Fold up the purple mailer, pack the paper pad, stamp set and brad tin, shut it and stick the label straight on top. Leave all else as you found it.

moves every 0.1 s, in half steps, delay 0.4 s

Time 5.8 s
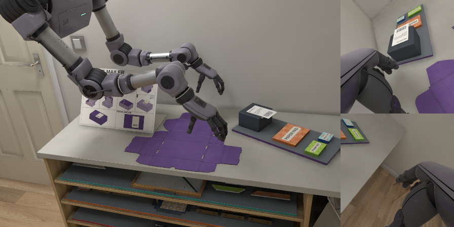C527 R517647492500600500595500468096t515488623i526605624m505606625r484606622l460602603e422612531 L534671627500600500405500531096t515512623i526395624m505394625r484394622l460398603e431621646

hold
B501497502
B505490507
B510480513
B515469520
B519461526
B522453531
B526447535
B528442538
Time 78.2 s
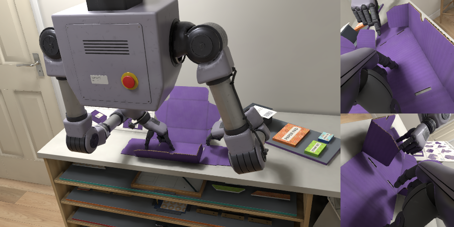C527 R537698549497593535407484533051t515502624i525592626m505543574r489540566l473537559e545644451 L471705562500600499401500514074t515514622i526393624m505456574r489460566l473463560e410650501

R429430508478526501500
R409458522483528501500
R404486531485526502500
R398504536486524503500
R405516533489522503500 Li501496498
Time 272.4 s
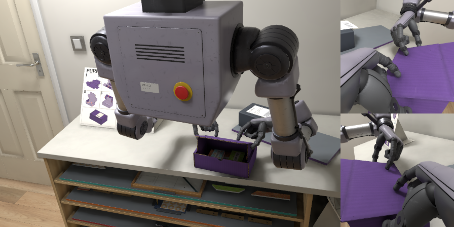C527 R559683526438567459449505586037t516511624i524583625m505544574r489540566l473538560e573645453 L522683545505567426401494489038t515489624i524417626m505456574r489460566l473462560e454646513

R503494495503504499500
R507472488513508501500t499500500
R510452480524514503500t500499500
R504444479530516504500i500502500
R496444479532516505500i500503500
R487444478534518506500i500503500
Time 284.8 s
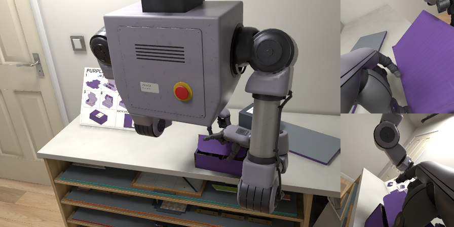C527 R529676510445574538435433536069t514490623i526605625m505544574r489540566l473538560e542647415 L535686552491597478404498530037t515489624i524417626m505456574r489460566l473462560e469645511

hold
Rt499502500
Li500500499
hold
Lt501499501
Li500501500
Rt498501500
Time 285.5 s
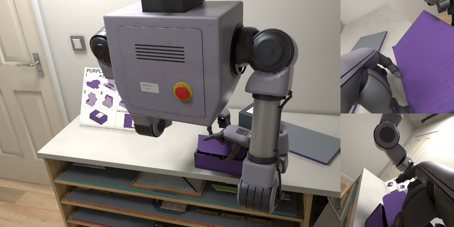C527 R529676510445574538435433536068t516491623i526605625m505544574r489540566l473538560e542647415 L536686552492597478404498529037t516488624i524417626m505456574r489460566l473462560e469645511

hold
hold
Lt501500500
Rt497501500 Lt500501500
Li500502501
hold
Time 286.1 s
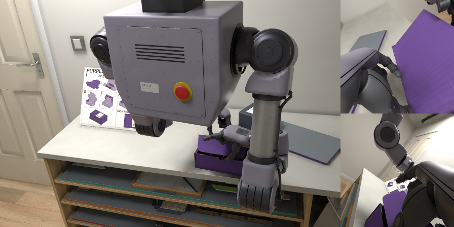C527 R529676510445574538435433536067t516492623i526605625m505544574r489540566l473538560e542647415 L536686551490597478405497530037t516489624i524417625m505456574r489460566l473462560e469645511

hold
hold
hold
Lt499500500
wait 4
Li500500499
hold
Rt497501500 Lt500501500
Li500501500
hold
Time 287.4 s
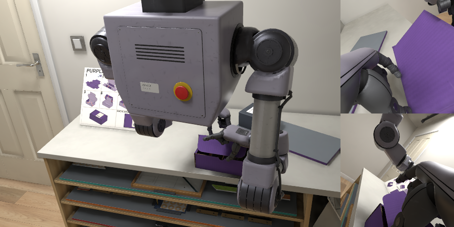C527 R529676510445574538435433536067t516492623i526605625m505544574r489540566l473538560e542647415 L536686551491597478404498529037t515489624i524418626m505456574r489460566l473462560e469645511

hold
Li500501501
hold
hold
Lt501501500
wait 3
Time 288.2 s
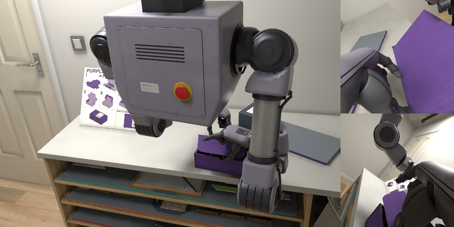C527 R529676510445574538435433536067t516492623i526605625m505544574r489540566l473538560e541647415 L536686551491597478404498529037t515489624i524418626m505456574r489460566l473462560e469645511

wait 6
R507496504499512497500
R512494507499528495500
R512496507497534493500
R511500509495534492500
R510500511492534493500
R510498511490534494500
R508500510487532494500
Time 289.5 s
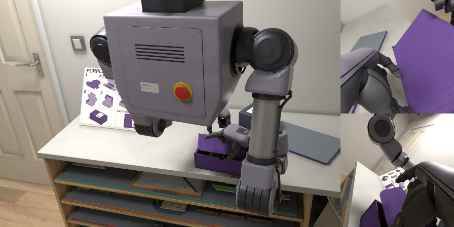C527 R531675511454577545440436548066t516493623i526605625m505544574r489540566l473538560e539645410 L536686551492597478404498529037t515489624i524418626m505456574r489460566l473462560e469645511

R508500510485530493500
R507500511483522494500
R506500513479514496500
R503498514476498497500 Lt500501501
R501494514473482498500i500495502
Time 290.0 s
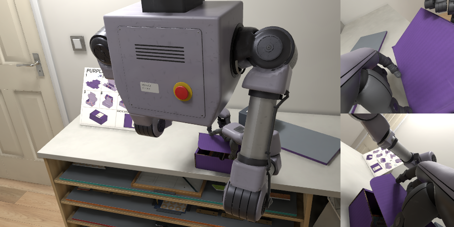C527 R534675514473584548455445570067t516493623i526606624m505544574r489540566l473538560e530641404 L536686551492597478404499529038t515489624i524417626m505456574r489460566l473462560e469645511

R501496514475472499500t495502500i500494502
R500496516478466498500t493503500i499491503 Li500499500
R502500515485462493500t491504501i499490504
R504504516494460491500t489505501i499489504 Li501492501
R501506510495470492500t488507501i499487504 Lt500499499i501488501
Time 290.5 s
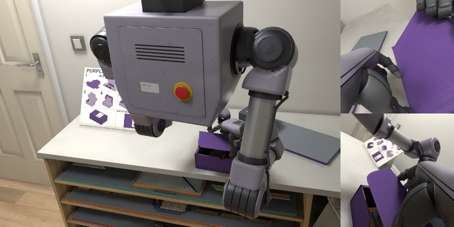C527 R535674517473592530452460578073t520489622i526611622m505544574r489540566l473538560e534645412 L536686552492597478404498529037t515490625i523421625m505456574r489460566l473462560e469645511

Rt488509501i499487504 Li502485501
Rt492507501i500495502 Li502485501
Li501486501
Rt496504501i500501500 Li501487500
Rt497503500i500502499 Li501486500
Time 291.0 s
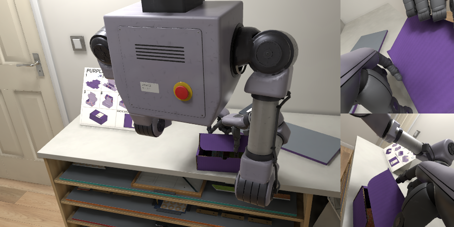C527 R535674520470594519435466568067t513489622i525600626m505544574r489540566l473538560e542648423 L535686552492597478404498529035t515489624i523423625m505456574r489460566l473462560e469645511

Ri500503499
Rt498503500i500503499 Li501488500
Rt499503500i500505498
Rt500502501
hold
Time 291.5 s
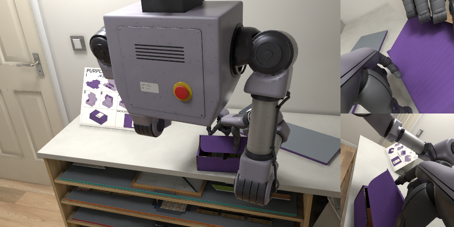C527 R535674520471594517434467568066t512490623i525600626m505544574r489540566l473538560e542649424 L535686552492597478404498529038t515489624i524417625m505456574r489460566l473462560e469645511

Rt500502501
Rt500503500 Li501491500
Rt500503500
Rt500503500
Rt500503501
Rt499502501 Li501492500
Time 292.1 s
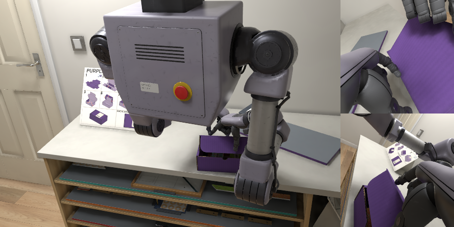C527 R535674520471594517434467568067t514490623i525600626m505544574r489540566l473538560e542649424 L535686552492597478404498529038t515490624i524416625m505456574r489460566l473462560e469645511

Li501492501
hold
hold
R500502496
hold
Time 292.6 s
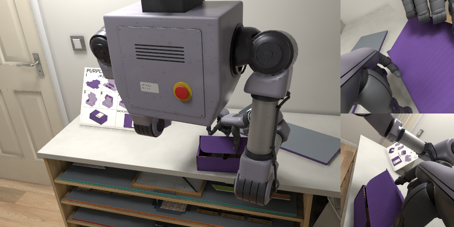C527 R535674520471594517434468568067t516490623i525600626m505544574r489540566l473538560e542649424 L535686552492597478404499529038t515490624i524417626m505456574r489460566l473462560e469645511

Li501492499
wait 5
Li501493500
hold
hold
hold
hold
Rt498503500
hold
Li501494500
Rt497502500 L497512489
hold
hold
hold
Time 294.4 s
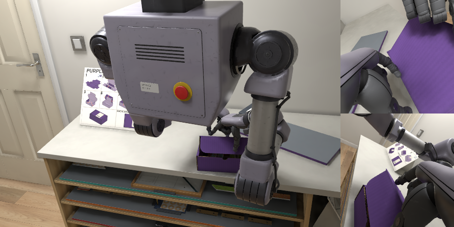C527 R535674520471594517434467568067t516490623i525601626m505544574r489540566l473538560e542649424 L535686552492597478404498529038t515490624i524417625m505456574r489460566l473462560e469645511

Rt497503501
hold
hold
Rt497502500
hold
hold
hold
Li501495501
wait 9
Li501494499
hold
hold
Rt497502500
hold
hold
Li501495501
hold
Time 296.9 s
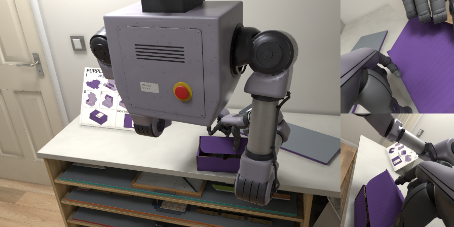C527 R535674520471594517434468568067t515490623i525601626m505544574r489540566l473538560e542649424 L535686552492597478404499529038t515490624i524417626m505456574r489460566l473462560e469645511

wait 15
R497502501
R495502504498498499500
R493504508497498498500
R492504509498498496500
R490504508498496496500t498503500
R490504508
R491504506498496499500
R493508500500496500500
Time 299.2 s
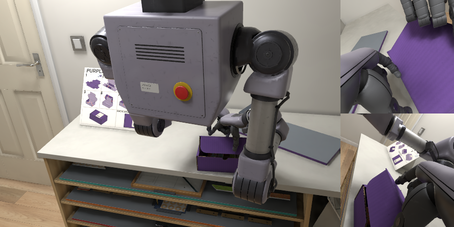C527 R535675521473595515433470568068t515490623i525601626m505544574r489540566l473538560e540649426 L535686552492597478404499529038t515490624i524418626m505456574r489460566l473462560e469645511

R493510496501494503500
R495514492
R497512493502496501500
R497512493502496501500
R497514493501494503500
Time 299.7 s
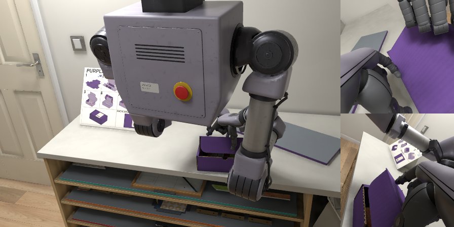C527 R533676522474596514431472567068t515490622i526601626m505544574r489540566l473538560e538649429 L535686552492597478404499529038t515490624i524418626m505456574r489460566l473462560e469645511

R497514493501494503500t499502501i501504499
R497512493503494502500
R496512495i501504499
Rt498504501i500501500
R498506496t498503500i500499500
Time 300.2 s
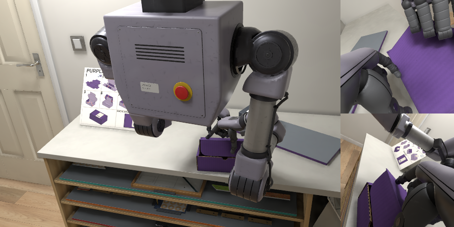C527 R533679521472595514430470565069t515490622i526603625m505544574r489540566l473538560e539649428 L535686552492597478404498529038t515490624i524418626m505456574r489460566l473462560e469645511

hold
Ri500498501
hold
hold
Ri500497501
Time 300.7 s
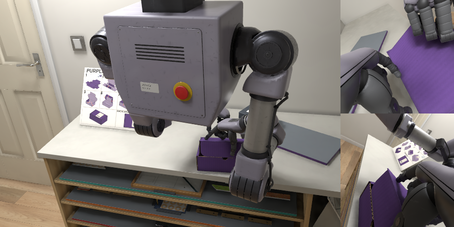C527 R532680521472595514429469563070t516490623i526606624m505544574r489540566l473538560e539649427 L535686552492597478404498529038t515490624i524417626m505456574r489460566l473462560e469645511

hold
Ri500497501 Li501495501
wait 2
Ri499496501
Rt497503500
hold
Rt497503501 Li501495499
hold
Ri499495501
hold
Ri499495501
Ri499493502
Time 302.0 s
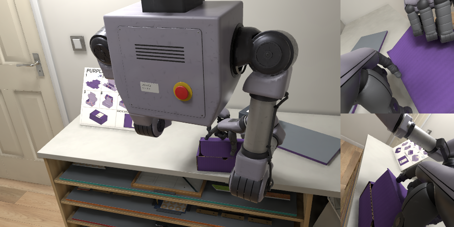C527 R532680521472595515429469564071t515489622i526606624m505544574r489540566l473538560e539649427 L535686552492597478404499529038t515490624i524417626m505456574r489460566l473462560e469645511

Ri499492503
Ri499490503
Ri499489503
Ri499488502
R500506496 Li501496501
Ri499488502
Ri499488503
hold
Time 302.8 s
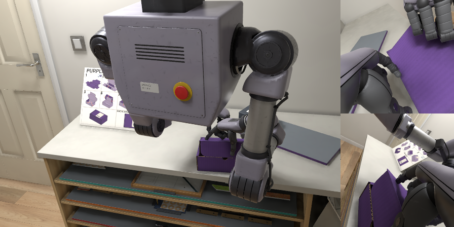C527 R532680521471595515429469564069t515489623i526602625m505544574r489540566l473538560e539649427 L535686552492597478404498529038t515489624i524417626m505456574r489460566l473462560e469645511

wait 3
R500512496496490495500 Li501496500
R501516494492484490500
R499518490490492489500t496503500
R494522482490504489500t493503500
R491528476492510490500
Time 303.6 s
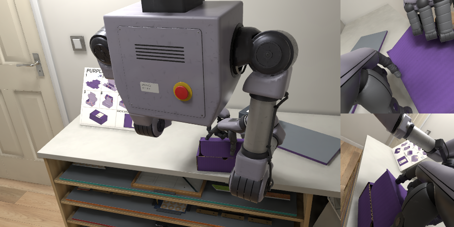C527 R532680521471595515429469563069t516489623i526602625m505544574r489540566l473538560e539649428 L535686552492597478404499529038t515490624i524417626m505456574r489460566l473462560e469645511

R488534474492514490500t494502500
R489542472492512493500
R489548472492510493500t498502500
R488556474492506493500
R485562475492504493500t502498501m500499501
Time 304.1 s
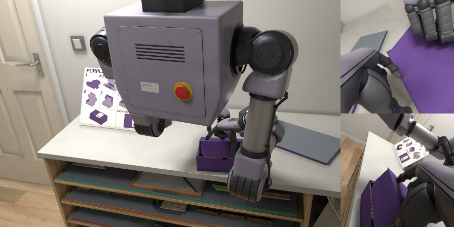C527 R532680520475596512431473567069t514491623i526606624m505544574r489540566l473538560e536648425 L535686552492597478404499529037t515490624i524418626m505456574r489460566l473462560e469645511

R487568471t503496500m500499502
R486572468489500491500t503497500m500499502
R486574468t503498499m500497504
R495502490497500501500t502504501i498475506 L495504490500500500500
Rt501506502i497474507m500494507
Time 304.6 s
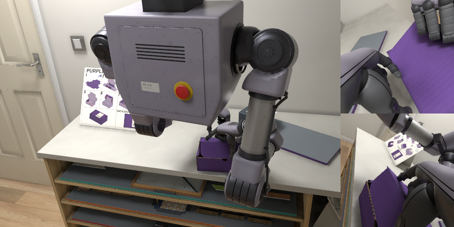C527 R532682519474595519439468573072t512490623i526609623m505546570r489540566l473538560e534647420 L536686552491597478404498529038t515490624i524417626m505456574r489460566l473462560e469645511

Rt500505502i498477506m500496504 Li500499500
Li500501500
R499514495496498495500t498505501m500501500 Li500502500
R499514495 L499502497499500502500i500503500
R499512495t498506502 Li500504500
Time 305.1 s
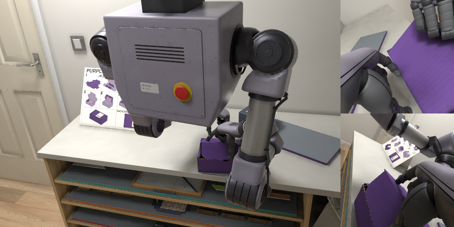C527 R531681519471593521441465573067t516490624i525600626m505543574r489540566l473538560e535647419 L535687551492597478404499529040t515490624i524414626m505456574r489460566l473462560e468645511

R499510495
R499508495t498506501 Li500504500
R498508496t498506501
R498508496t499508502i500492502m500500499r500500499l500500499 L500498496500492500500
Ri500495501m500500497r500500498l500500498 L502494489502478501500
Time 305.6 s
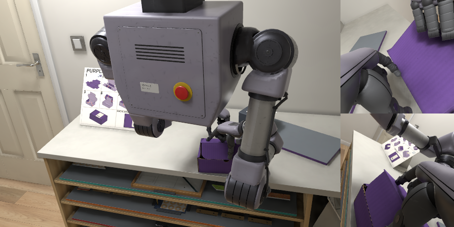C527 R531681519472594521441466573066t516490624i525599626m505543574r489540566l473538560e534647419 L535687551491597477404498529039t515490624i524415626m505456574r489460566l473462560e469645511

Ri500496501r500500497 L501492487502468501500i500499500
Rm500500497l500500498 L501496487499470502500
Rr500501498 L500504493499480502500
L502510497500490500500
L500514500
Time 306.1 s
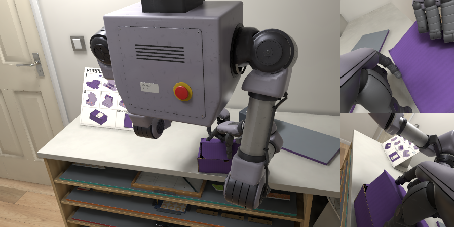C527 R531680518473594520441467573062t516494625i525600626m505544572r489540565l473538558e534647419 L536686550493597477402498519037t515490624i524419626m505456574r489460566l473462560e467646506

Rm500500499r500500499l500501499 L498514499
R498508496498496499500 L497514498
R497506498500494500500m500500499 L498514496
R497504501502492501500 Lt498499501
R495504501502486501500 Lt497499501
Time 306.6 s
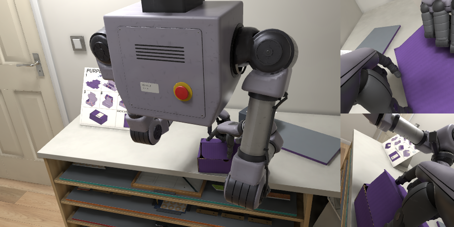C527 R532680518473594520440467573062t516495625i525601626m505544570r489541562l473538557e534647419 L536686549496597476400497506038t516490624i524418626m505456574r489460566l473462560e466647503

R493506503500484500500 Lt496498501
R494506506498484499500
R492506505498486499500
Lt497497500
hold
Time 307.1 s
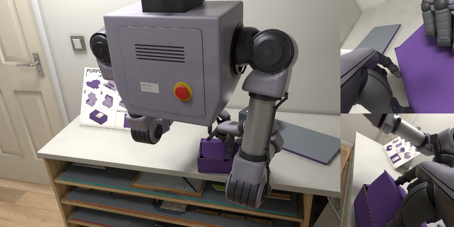C527 R531680519471593520437465569063t518493625i525599626m505544569r489541561l473539556e536647422 L536687549495597476400496506039t517491625i524418626m505456574r489460566l473462560e466647503

Ri500499500l500500499
hold
R497504498498496496500 Lt497497500
R496508495494496491500
R496510491490496489500
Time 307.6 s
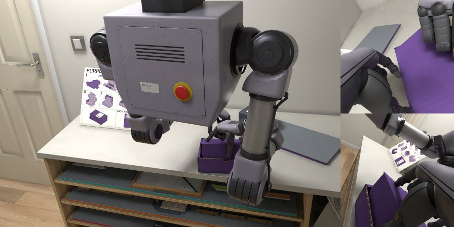C527 R531681520469594518433466566061t518494625i525595627m505544569r489541561l473539556e537648424 L536687549495597476400496506038t515490625i524418626m505456574r489460566l473462560e466647503

R497510489490496489500
R497510489492498490500t497506501i500499500m500500499r500500499 Lt497497499
R496508491494504494500t498507501i500497500m500500498r500501498l500500499
R495508490496510495500t499507501i500496501m500500497r500501498
R496510491496512495500t499506501i500496501r500501498l500501498 Lt496497500
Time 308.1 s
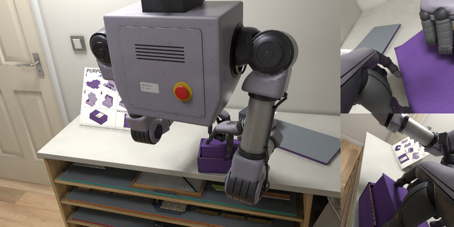C527 R530682519475596512430473566057t517497626i525594628m505544569r489541561l473539555e535648425 L536687549495597476400496506038t515490625i524417626m505456574r489460566l473462560e466647503

R496510491497512498500t500505500i500496500m500501498r500501498
R496510491500510500500t500504500m500501498r500501498l500501498
R496512491500508500500m500501498r500501498
R499510495t499485498i501512497m500500506r500498506l500499505
R499506497500502500500i501515496m500500508r500498507
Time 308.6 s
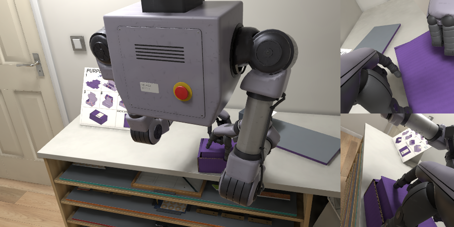C527 R530684517479597511435478573046t515506627i524591628m505544566r488542558l472539553e531646422 L536687549495597476400496506038t516490624i524417626m505456574r489460566l473462560e466647503

R499502497i502515496m500500506
Ri500504499m500499504r500499504l500499503
Ri500498501 Lt495497500
Ri500496502 L500500500500500500500
Ri500497501 Lt495497501
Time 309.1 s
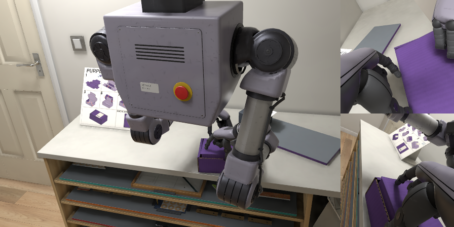C527 R529686516480597512438478576065t514494625i526603624m505545572r489541564l473539557e529646420 L536687549495597476400496506038t516490624i524417626m505456574r489460566l473462560e466647503

Lt499499501
Lt503502500
Lt504502500
R500502500502502501500 L498502499
R500502500502506504500 L498508499499500497500
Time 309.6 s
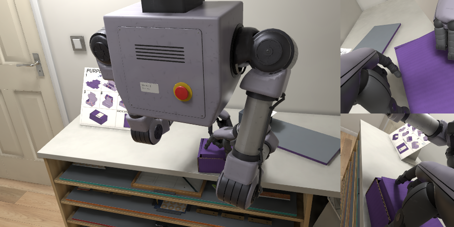C527 R529686515480597512438478576064t514493624i525600626m505543574r489540566l473538559e529646420 L536687549495597476400496506036t511487625i524417626m505456574r489460566l473462560e466647503

R500504500502506504500 L498510496
R499508497503506502500 Lt501501500
R498510496
R497512493502504501500 Lt501501500
R498512496502504501500
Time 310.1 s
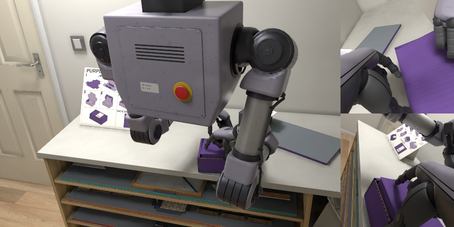C527 R529686516478597514441476577064t514493624i525600626m505543574r489540566l473538559e529645419 L536687549496597476400497506038t514489625i524418626m505456574r489460566l473462560e466647503

R499514495
R499514497i500499500 Lt501500500
R499514497500500500500 L498508496501500498500
R499514497
R499510497500502500500i500498501
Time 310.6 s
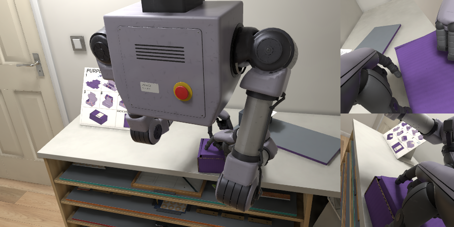C527 R529689515478596516444473578065t514493624i526601625m505543574r489540566l473538559e529645416 L536687549496597476400497506038t515490624i524418626m505456574r489460566l473462560e466647503

Ri500497501 L498508496498500499500
hold
Ri500497501
Ri500497501 L498506496
R499504502i500496501 L498498499
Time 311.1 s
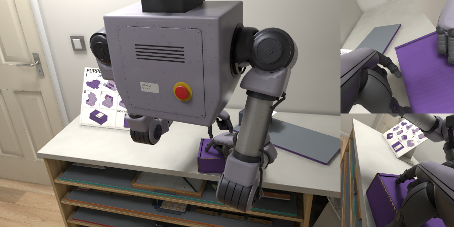C527 R529691515477596517445472579065t514493624i526602625m505543574r489540566l473538559e529645416 L536687549496597476400497506038t515490624i524418626m505456574r489460566l473462560e466647503

R500506504 L498488503
R501504510 L498470508
R505498515 L492450509501500498500
R505494519 L471430501500502496500t499500500
R504490524 L446416488501504491500
R502490532 L426422471501506482500
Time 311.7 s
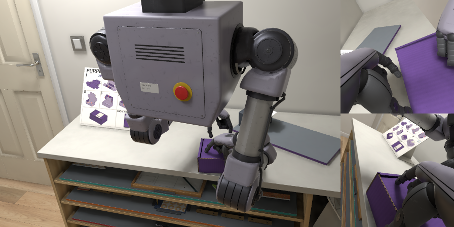C527 R529691516477596517445472579064t514493624i525600626m505543574r489540566l473538559e529645417 L536684550496597476400498506038t516490624i524418626m505456574r489460566l473462560e466647504

R506494536i500502499 L419434460502510473500
R507494542 L413444451503512469500
R506494536 L412450449503514464500
R501490517t500501500i500501500 L409452445504514463500
R500482496 L421460452501512468500
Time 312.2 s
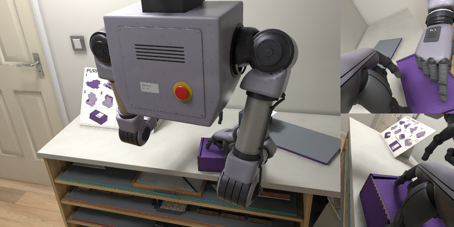C527 R530690523477596517445473579064t515492624i525598626m505543574r489540566l473538559e531646423 L522665545508597478401510510038t515490624i524418626m505456574r489460566l473462560e449648503

R507462481 L455476470500508481500
R518440474
R528422470
R525426471500498500500 L500502500
R513458482
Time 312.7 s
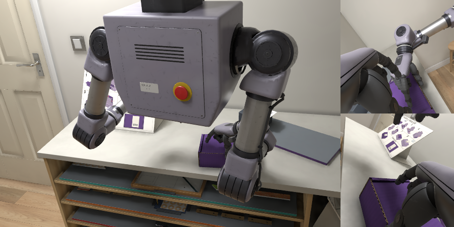C527 R531685525477596517445473579064t515493624i525600626m505543574r489540566l473538559e532647426 L503654533531593480409535521038t515490624i524418626m505456574r489460566l473462560e415641498

R506488494
hold
hold
hold
Rt500499500i500501500m500500507
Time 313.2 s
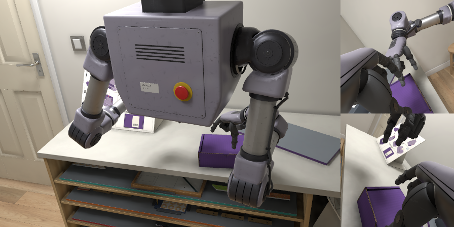C527 R536671520478596517444473578064t515493624i525600626m505543574r489540566l473538559e537648422 L504654533532593479409536521038t515490624i524418626m505456574r489460566l473462560e415641497

Rt500497499i500503499m500505525
Rt500496499i500504499m500530544
Rt500496499i500504499m500552540
Rm500551522
Rm500534505
Rm500515500
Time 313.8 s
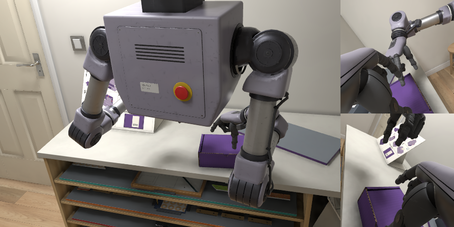C527 R536671520477596517444473578072t515490624i526603625m505551603r489540566l473538559e537648422 L504654533532593479409536521038t515490624i524418626m505456574r489460566l473462560e415641497

Rm500506500
R505498489502502501500t500502501i500498501m500496500 L493496496499500497500
R519494458512510503500t500505501i499495501m500491500 L473484483500504488500
R532494428520516505500t500509501i499492501m500489500 L453474469503508480500
R537492412524518507500t500511501i499490500m500489500 L442470460503508476500
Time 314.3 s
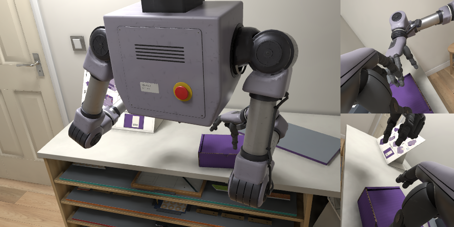C527 R536671520477596517444473578096t515488623i526605624m505606625r489540566l473538559e537648422 L504654533532593479409536521038t515490624i524418626m505456574r489460566l473462560e415641497

R538492415524518507500t500511501i499490500m500489500 L443468463504508474500
R538492418525518506500i499490500m500489500 L443468467502508473500
R537492417525520506500t500504499i499490500m500490500 L450472470502508478500
R538492415525520506500t500506499i499490500m500490500 L471486482
R536494426521518504500t500509500i499490500m500490500 L491496495500500496500
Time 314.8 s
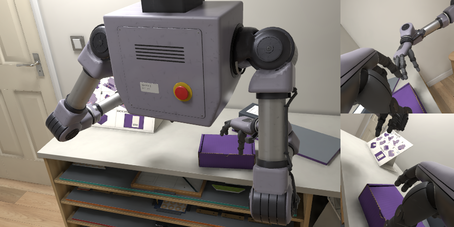C527 R544669504475590535456457579075t515501626i525592626m505590625r489540566l473538559e549639394 L493647526545587479418550527038t515490624i524418626m505456574r489460566l473462560e393626495

R524500456511512502500t500510500i499490500m500489500
R508502486t500510500i499490500m500495500
Rt500510500i499494500m500495500
Rt500510500i500495500m500497500
Rt500506499i500495499m500495499
